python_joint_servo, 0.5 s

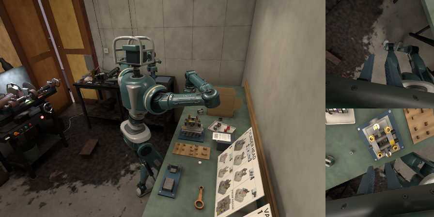R joints 112 59 -94 133 109 -94 137, 311 -203 245, -1 -1 -100, -89 -46 2, 24. L joints 114 74 -84 132 114 -106 -125, 297 280 291, 1 0 -100, -12 -99 0, 24. Torso joints 450. Base. Camera -437 -1073 882, 44 74 -51, 84 -54 -6
right.servo_j([1.959, 1.026, -1.642, 2.322, 1.906, -1.636, 2.393])
right.gripper.move(0.024)
left.servo_j([1.983, 1.298, -1.475, 2.302, 1.991, -1.851, -2.190])
left.gripper.move(0.024)
torso.move(0.450)
base.move(0.000, 0.000, 0.000)

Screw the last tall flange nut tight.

finish()
